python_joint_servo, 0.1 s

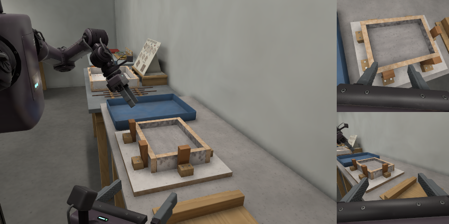R joints 21 112 -95 114 65 46 -104, 339 -375 180, 70 71 -7, 71 -69 11, 110. L joints 36 62 -27 139 -82 -24 -51, 430 164 169, 50 -30 -81, -34 -93 13, 66. Torso joints 763. Base. Camera 259 -733 490, 31 88 -37, 95 -33 2
right.servo_j([0.370, 1.954, -1.653, 1.988, 1.132, 0.802, -1.817])
right.gripper.move(0.110)
left.servo_j([0.636, 1.090, -0.475, 2.418, -1.435, -0.414, -0.899])
left.gripper.move(0.066)
torso.move(0.763)
base.move(0.000, 0.000, 0.000)

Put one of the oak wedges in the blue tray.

right.servo_j([0.370, 1.956, -1.654, 1.989, 1.134, 0.803, -1.816])
left.servo_j([0.953, 1.106, -0.820, 2.407, -1.461, -0.401, -0.689])
